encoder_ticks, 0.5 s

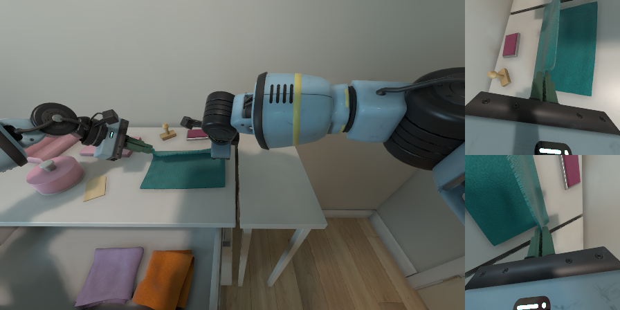R joints 135 6 -105 83 71 -67 -7, 631 34 903, 54 6 -84, 84 -1 54, 3. L joints 123 60 -94 91 -65 47 101, 628 265 903, 39 -60 -70, -87 0 -49, 3. Torso joints 336. Base. Head 0 42. Camera 221 0 1243, 74 0 -67, 0 -100 0
3579,2121,849,2993,2861,1281,1972,3,3444,2726,973,3084,1313,2578,3193,3,336,0,0,2048,2047,2526

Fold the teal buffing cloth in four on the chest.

3578,2138,821,3125,2768,1260,2110,0,3437,2794,942,3191,1279,2522,3212,0,337,0,0,2048,2047,2527
